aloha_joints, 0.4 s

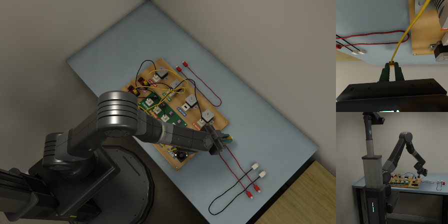R joints 40 47 88 104 12 54, 574 -354 77, 69 -31 -66, 30 94 -14, 13. Torso joints 431. Base. Camera 230 -498 1237, 20 32 -93, 74 -67 -7
[0.701, 0.826, 1.529, 1.818, 0.210, 0.947, 0.12, 0.431, 0.000, 0.000, 0.000]

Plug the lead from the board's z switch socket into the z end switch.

[0.673, 0.557, 1.756, 1.742, 0.054, 0.705, 0.00, 0.431, 0.000, 0.000, 0.000]
